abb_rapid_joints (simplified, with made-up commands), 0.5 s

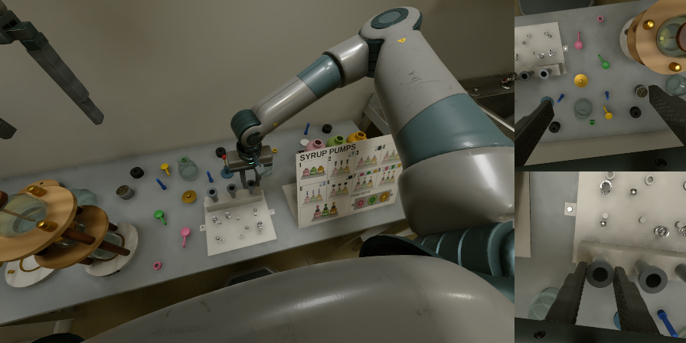R joints 98 25 -118 124 -98 66 -77, 455 -84 927, 0 0 -100, 5 100 0, 36. L joints 131 51 -99 118 -57 98 -113, 455 259 1280, 0 0 -100, 0 100 0, 128. Torso joints 774. Base. Head -15 55. Camera 125 -18 1488, 55 -15 -82, -26 -97 0
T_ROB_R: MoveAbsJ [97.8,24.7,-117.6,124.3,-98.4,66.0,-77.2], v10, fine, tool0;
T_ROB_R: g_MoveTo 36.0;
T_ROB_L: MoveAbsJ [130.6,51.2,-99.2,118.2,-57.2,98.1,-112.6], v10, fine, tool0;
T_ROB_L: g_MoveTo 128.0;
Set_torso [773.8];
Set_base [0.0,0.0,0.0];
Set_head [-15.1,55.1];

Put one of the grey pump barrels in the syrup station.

T_ROB_R: MoveAbsJ [107.0,30.8,-112.8,127.3,-86.8,70.1,-83.8], v200, fine, tool0;
T_ROB_R: g_MoveTo 30.7;
T_ROB_L: MoveAbsJ [130.5,51.1,-99.3,118.3,-57.2,98.0,-112.5], v10, fine, tool0;
Set_torso [774.7];
